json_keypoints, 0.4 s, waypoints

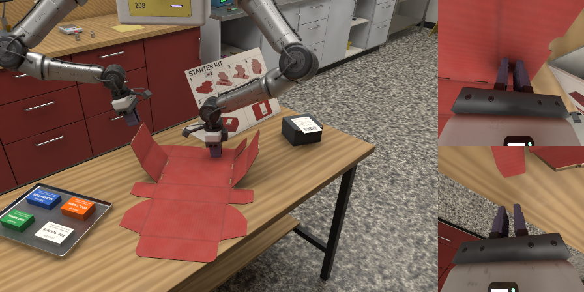R 194 -106 117, 0 26 -96, 100 -3 -1, 13. L 221 199 16, 0 8 -100, -100 3 0, 13. Base. Camera 1319 316 740, -84 -8 -53, -10 100 0
{"right": {"points": [193.3, -137.7, 233.2, 177.0, -105.5, 117.5, 210.4, -106.5, 117.4]}, "left": {"points": [220.5, 188.9, 135.8, 204.1, 199.0, 16.2, 237.4, 198.1, 16.2]}, "base": [0.0, 0.0, 0.000]}

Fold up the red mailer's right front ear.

{"right": {"points": [197.3, -139.0, 198.9, 180.5, -106.1, 83.5, 213.8, -106.6, 83.3]}, "left": {"points": [219.8, 187.5, 131.7, 203.2, 198.1, 12.2, 236.5, 197.2, 12.1]}}
